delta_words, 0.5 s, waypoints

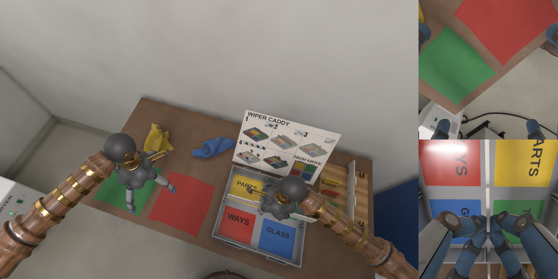R 254 941 193, 0 100 1, 89 -1 46, 3, tips 0 -12 177, 11 0 178, 1 11 178, -11 -1 177. L -237 813 262, -1 100 0, 95 0 -31, 195, tips 0 110 179, 110 0 179, 0 -110 179, -110 0 179. Base. Camera 1090, 0 88 48, 100 0 0

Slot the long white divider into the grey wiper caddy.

R left 9 down 36 away 2 cw 1 close 3t505528479i461483465m493463470r531514476 L right 0 B500500500
